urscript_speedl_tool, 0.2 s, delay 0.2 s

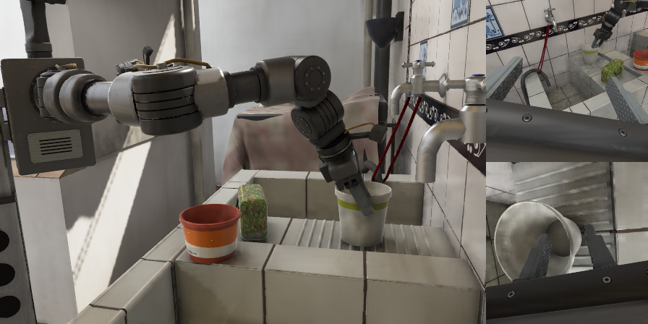R 233 267 782, 48 86 14, -16 24 -96, 45. L -208 23 1352, 78 7 -62, -59 37 -72, 110. Camera 636, -1 22 98, 100 4 0

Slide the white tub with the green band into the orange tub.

speedl(in_tool([-0.001, 0.001, 0.002, 0.00, 0.00, 0.00]), a=5) # right
rq_move(244) # right
speedl(in_tool([0.000, 0.000, 0.000, 0.00, 0.00, 0.00]), a=5) # left
rq_move(0) # left
